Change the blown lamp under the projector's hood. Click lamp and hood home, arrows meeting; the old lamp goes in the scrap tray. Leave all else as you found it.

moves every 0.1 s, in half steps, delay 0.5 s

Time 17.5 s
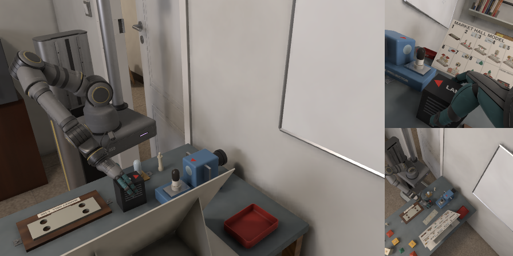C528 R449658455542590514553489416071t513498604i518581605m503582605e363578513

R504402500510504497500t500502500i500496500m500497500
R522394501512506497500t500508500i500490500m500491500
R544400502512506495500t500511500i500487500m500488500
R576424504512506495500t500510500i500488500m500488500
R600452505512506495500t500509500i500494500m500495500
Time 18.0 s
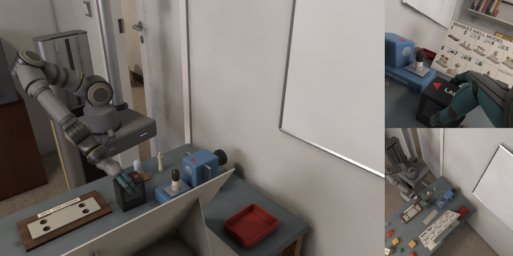C528 R448653455542589515552489415072t513497605i518582605m503582605e362577516

R612476506512506495500t500503500i500497500m500496500
R606488505510506495500t500502500
R580502502508506496500t500502500i500497500
R552512499t501514498i500490499m500495499
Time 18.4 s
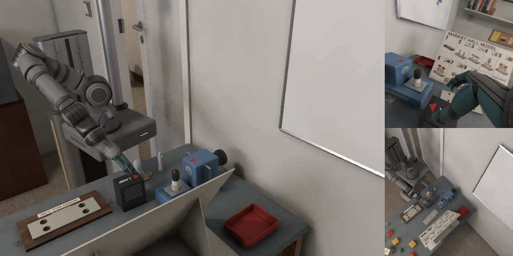C528 R451638455544588519549494413057t513504605i518573605m503574605e364572520

R526516499t500501500i500499500m500499500
R512512497t500499500i500503500
R504508498
R502504500502500500500
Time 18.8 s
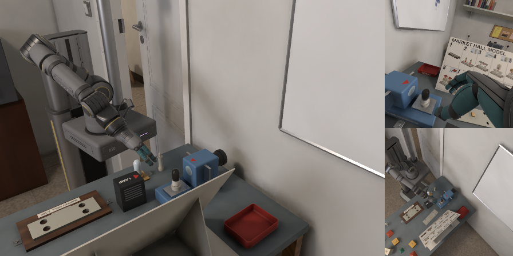C528 R469632456547585523546499411043t513511605i518566605m503567605e377565515

hold
Rt500499500
hold
R502502498
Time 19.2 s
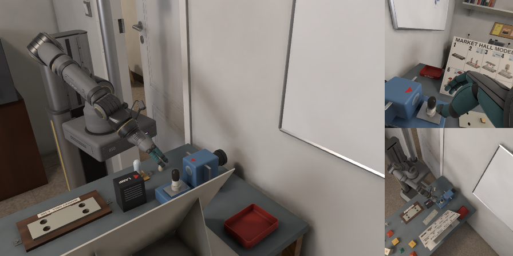C528 R476634456548584524545500411037t513515605i518564605m503565605e383564511

R514512501
R528528503t500502500i500498500m500498500
R540544506t500506499i500497500
R544556508t500502500i500498500
R536562506
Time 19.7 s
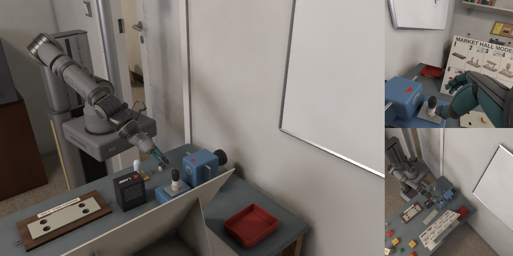C528 R476634456549584525545500411039t513513605i518566605m503565605e383564511

R524562505t500501500i500498500m500497500
R510554503t500504500i500496500m500495500
R504542502i500496500m500495500
R500526500t500504500i500496500m500495500
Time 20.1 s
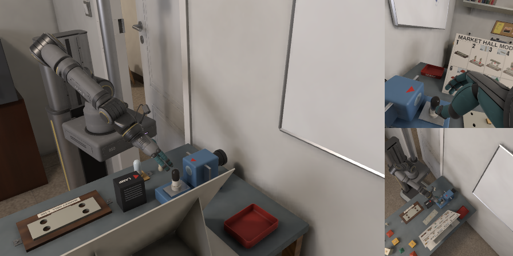C528 R481639457549584525545501411035t513516604i518564605m504564605e390564507

Rt500504500i500496500m500495500
Rt500504500i500496500m500497500
Ri500499500
Rt501511497i500493498m500496498
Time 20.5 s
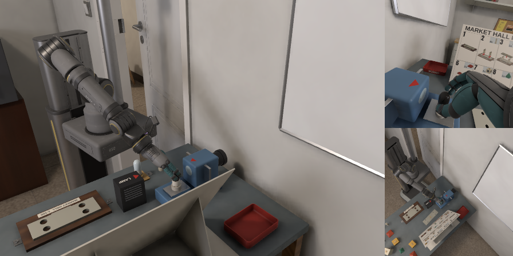C528 R485649458549584525545501411031t513517604i518562605m504561605e395565504

Rt502522492i499486496m500492497
Rt503528487i499481493m500490495
Rt503527488
Rt503528488i499480493m501488496
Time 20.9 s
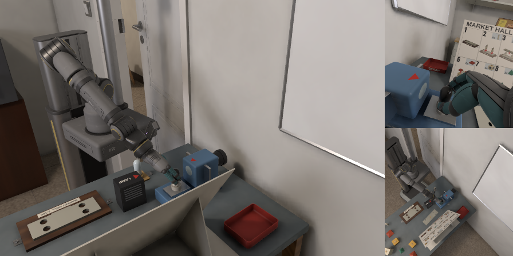C528 R485652458549584525545500411022t513522604i518557605m504556606e396566503

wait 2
Ri499481492m500488495
hold
R500498500
R500492500
R500486500
R500480500
R498474500
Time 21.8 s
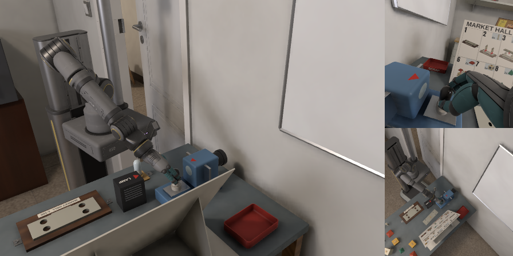C528 R485652458549584524545500410017t513525604i519554605m503554605e396566503

R498482500
hold
hold
hold
R500480500t504526489i498483494m501489496
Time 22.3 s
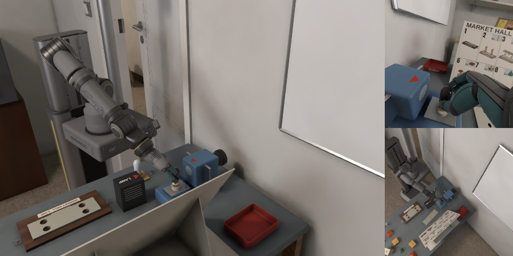C528 R485650458548584524544500410017t512525604i518554605m503554605e396566503

R500456500t503523491i498486495m501491496
R500424498500502500500t503520493i499487496m501492497
R504400498500504500500t502518494i500488496m501493497
R528390493500506500500t502517494i500489496e504470540
R556398489500508502500t501516495m500494498e535474526
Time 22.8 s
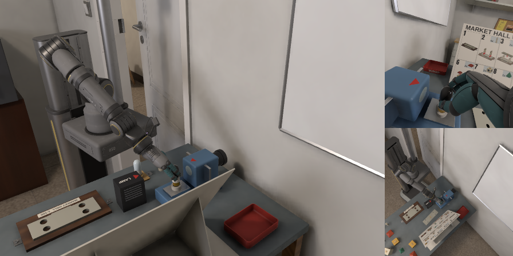C528 R485648458548584525545501411017t512525604i518554605m503554605e395565504

R591430481500510502500t501515495i499490497
R615464476500510502500
R629492471500510502500t501514496i500491497
R633508467498510502500e614536462
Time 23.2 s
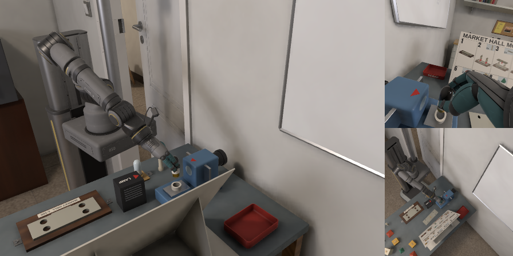C528 R485635458549584524543500410017t513524604i518555605m504554605e393560511

R626528460498510502500e606558449
R620546454498512502500m501495498e597580439
R609564446498512500500i499492498e591598437
R599576441498510500500e587616441
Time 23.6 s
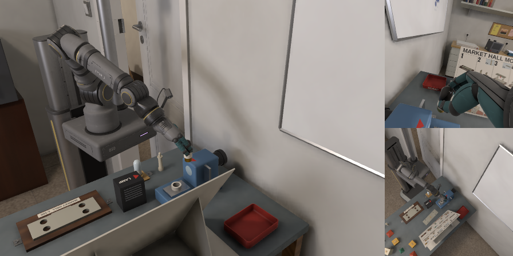C528 R500624454549585522538501408018t513524604i517555605m503554605e408560509

R585586440498508500500m500495498e580628452
R571588442e574634464
R550578451500504500500e561614483
R530564462500504500500e546586496
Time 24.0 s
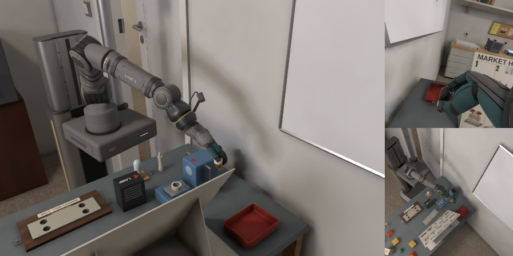C528 R520627448549585519534502406018t513524604i518555605m503554605e421567502

R515542477
R507524488
hold
hold
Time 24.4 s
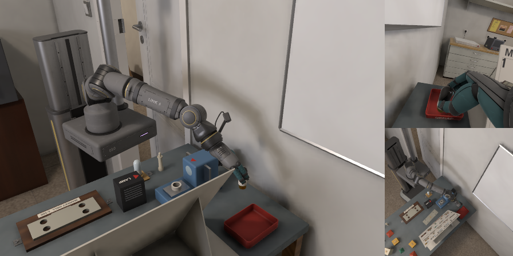C528 R536640438549586517529502404018t513524604i518555605m504554605e435588493

Rt500513496
hold
hold
hold
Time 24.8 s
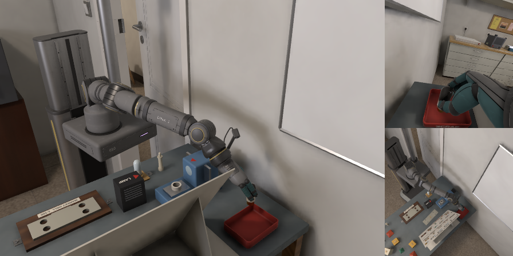C528 R540649434549586516528502404018t513524604i518555605m503554605e441600493

hold
R498498500
hold
hold
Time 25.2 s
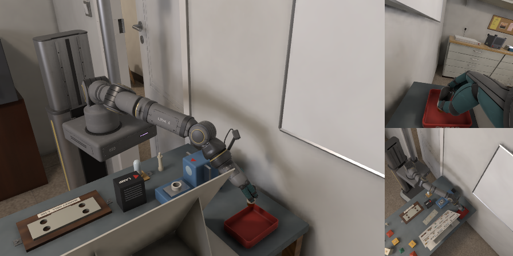C528 R540649433549586516528502404018t513524604i518555605m503554605e442600493

hold
R498522500496500500500
R500546500492500500500
R500562500
R500564500
R500552500498500500500
R500538500t500510497i500493498m500496498
Rt500503499i500498499m500499499
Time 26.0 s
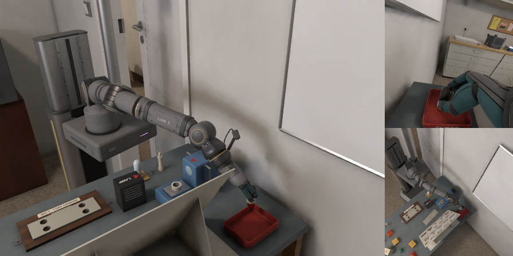C528 R540651433549586515528501404018t513524604i518555605m503554605e441601493

R498508500t500499500i500501500m500501500
Rt500499500i500502500
Rt500498500i500502500m500502500
Rt500498500i500502500m500503500
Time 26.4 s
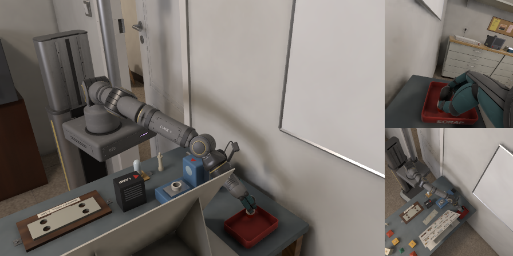C528 R540661433549586513528498404018t513524604i518555605m503554605e443605493

Rt500494500i500505500m500507500
Ri500505500m500507500
hold
Rm500502500
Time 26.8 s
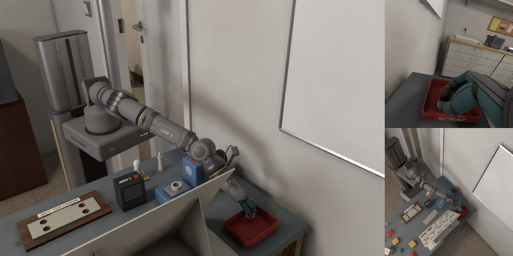C528 R540663433549586512528498404021t513522604i518557605m503555605e443605493

hold
Rt500499500
hold
hold
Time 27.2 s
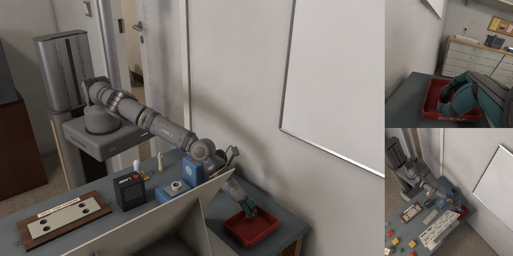C528 R540663433549586512528498404032t513517604i518562605m503562605e443605493

R498474502t500497500i500503500m500502500
R494448504e482472493
R483414513498494502500m500502500
R467396524496488504500
R446394537492478506500
R426406550488468509500
R413422557487460511500
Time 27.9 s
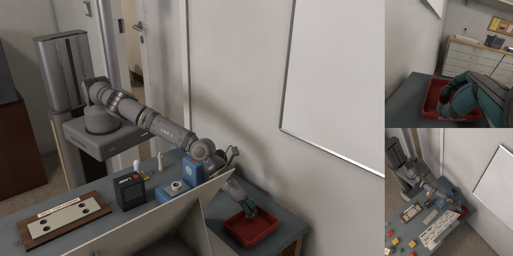C528 R540661433549586512528498404037t513515604i518564605m503564605e442603492

R405436561487456511500
R403448561487456511500
R403458561487456511500
R401470559487456513500
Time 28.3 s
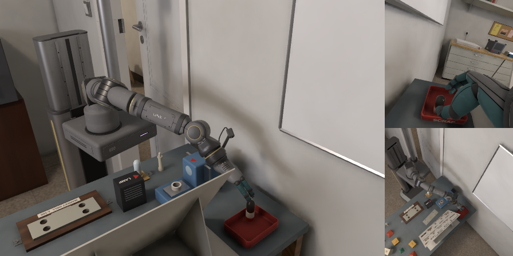C528 R534645438546588513535496407040t512513604i518566605m503565605e430589490

R399480559487456513500
R397492557487456513500
R397502557487454511500
R397508555487454511500
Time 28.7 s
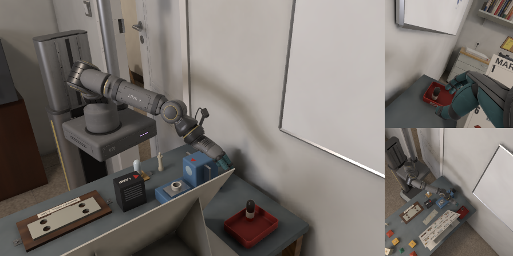C528 R520635447538591516555491417040t512513604i518566605m503566605e415580491

R397510555487454511500
R397510555487456511500
R395512557487456513500
R395510557487456513500
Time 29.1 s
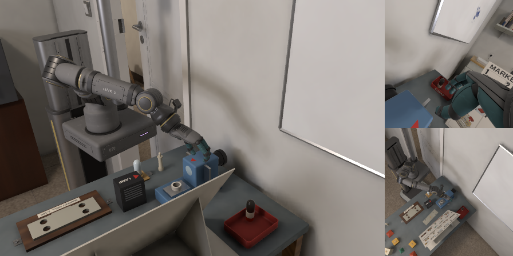C528 R502631457527595516575489434040t512513604i518566605m503566605e396577494

R395510557487456513500
R397510555487456511500e423524558
R397514555487456511500e431510570
R403522553487458511500e440502573
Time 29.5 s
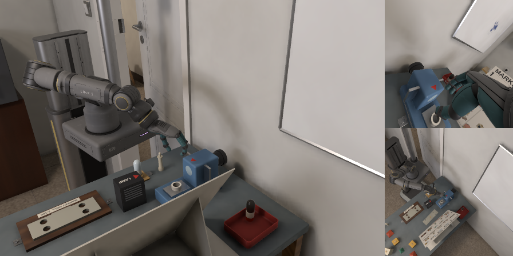C528 R484633467517598513590490457040t512513604i518566605m503566605e378581497

R412532551489462511500e452498571
R438542535492472508500e468500548
R465546520e483504525
R486536507e494504506
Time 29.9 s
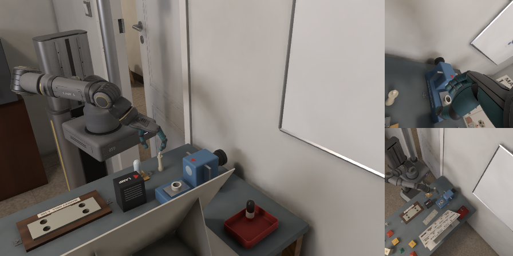C528 R466635477507599507598494482040t512513604i518566605m503566605e364587505

R498522500500498500500
hold
R502504498
hold
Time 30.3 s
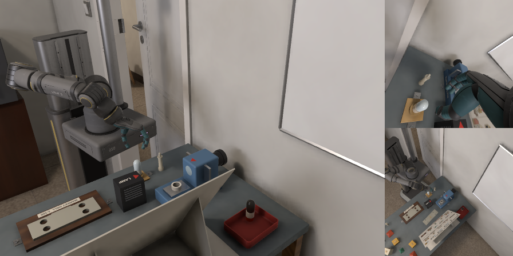C528 R449641486500600500600500506040t512513604i518566605m503566605e354587518

hold
hold
hold
hold
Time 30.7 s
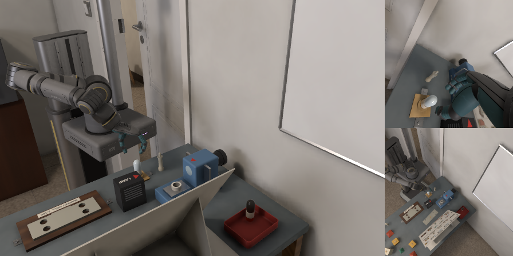C528 R448645487500600500600500507040t512513604i518566605m503566605e354588518

R502500500
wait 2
R504516502
R508534504t500502500i500498500m500498500
R510552505t500505500i500497500
R508558506t500502500i500498500
R504558504t500502500
R502556502t501506499i500496499m500497499
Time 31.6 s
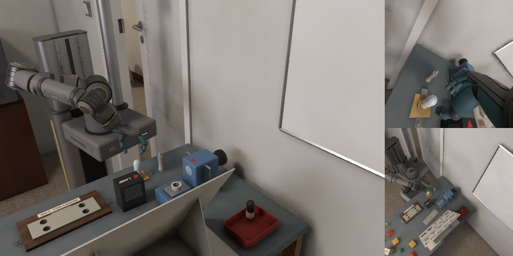C528 R448645487500600500600500507040t512513604i518566605m503566605e354588518

R502548500t500504500i500495500m500495500
R502538500
R500522500t500502501i500497501m500496501
Rt500502500i500496500m500495500
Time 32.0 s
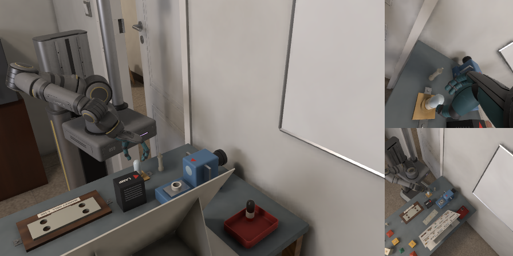C528 R450654488500600500600500507035t513516604i518564605m503564605e355588516

Rt500503500i500496500
Ri500498500m500499500
Rt500507499i500496499m500498499
Rt501512497i499492498m500496499
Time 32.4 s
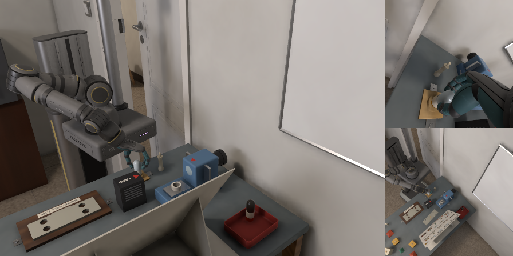C528 R450662488500600500600500507026t513520604i518559605m503559605e357588513

Rt501514496i499491497m500495498
Rt501514496i499491497m500494498
Ri500491497
hold
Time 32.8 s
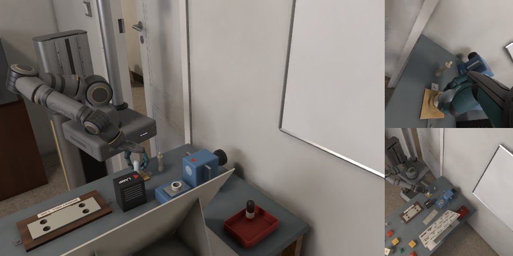C528 R450662488500600500600500507020t513523604i518556605m503556605e357588513

hold
R502484498
R502464498
R502436498500504500500e491492520
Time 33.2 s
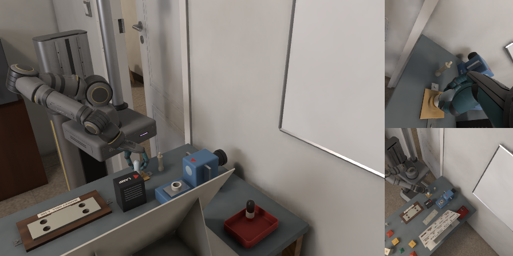C528 R450662488500600500600500507018t513524604i517554605m503555605e357588513

R502414498500508500500e489486529
R508396496502516500500e496474532
R515388487502524500500e507460528
R539410470500532500500e532444506
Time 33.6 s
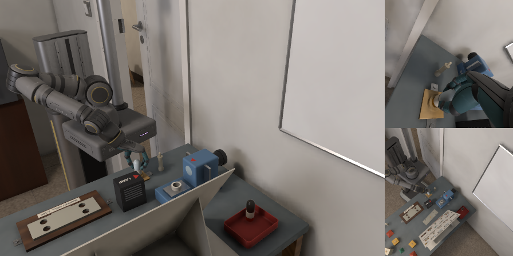C528 R450660488500600500600500507018t513524604i518554605m503555605e356588513

R562442451500540500500
R579474438500544500500
R587492430500546500500
R588500427500546500500
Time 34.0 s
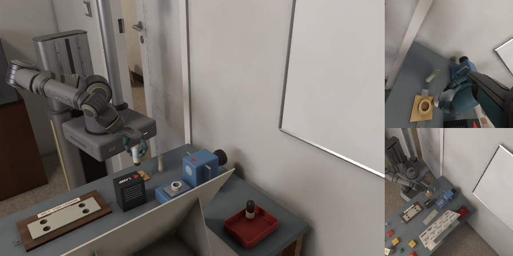C528 R451643487500600500600500499018t513524604i518554605m503555605e356584519

R588500427500546498500
R588500427498546498500e625448484
R586502428498544498500
R577518436496540498500
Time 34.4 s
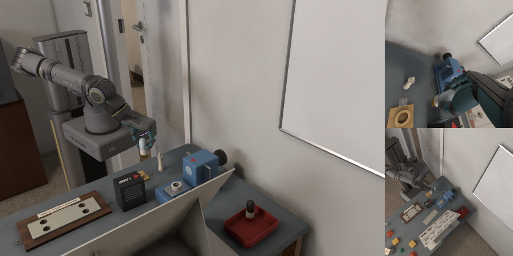C528 R460636479499600501598501478018t513524604i518554605m503555605e364574516

R561534449498532500500
R536546466498520500500
R517548481498510500500
R504538492
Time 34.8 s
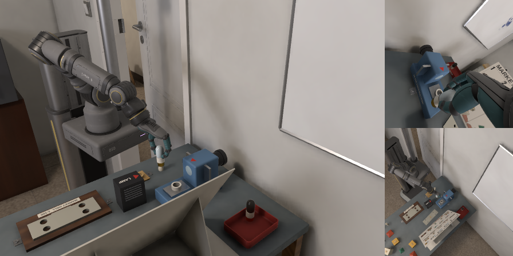C528 R477637465500600501586501450018t513524604i518554605m503555605e389561511

R500524498
hold
hold
hold
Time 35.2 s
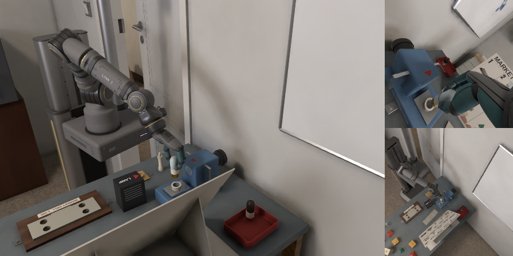C528 R485643458500600501578501438018t513524604i518554605m503555605e403561508

hold
R500508500
R500516502
R500522502
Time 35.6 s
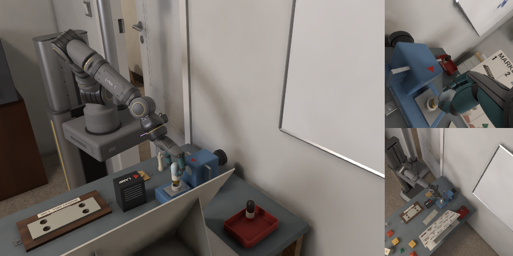C528 R485646458500600500578500437018t513524604i518554605m503555605e405561508

R498522502
R500518500
R500516498
R500512498
hold
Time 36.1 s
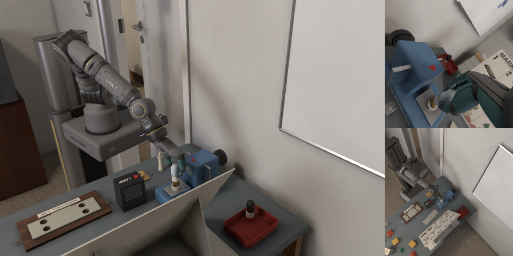C528 R485648459500600500578500437018t513524604i518554605m503555605e406561507

hold
hold
Rt503524491i499485495m501492497
Rt505536482i499477490m501487495
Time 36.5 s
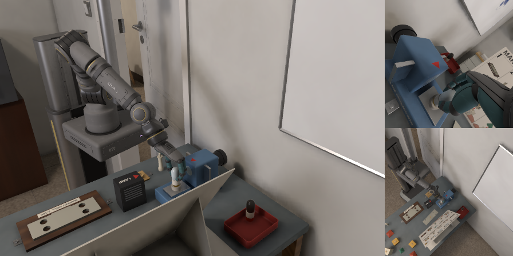C528 R485651458500600500578500437018t513524604i518554605m503555605e407561507

R500506498t505537479i498475489m501486494
R500512498t505537479i500474488
R498518498
R498522500t504536480m501485494
R498526498
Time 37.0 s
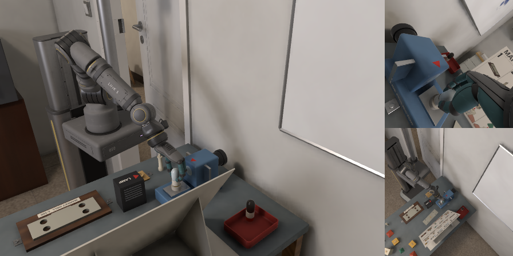C528 R485652458500600500578500437017t513524604i518554605m503554605e407562507

R498530498
R500532498e507510490
R498534498m502488495e505512486
hold
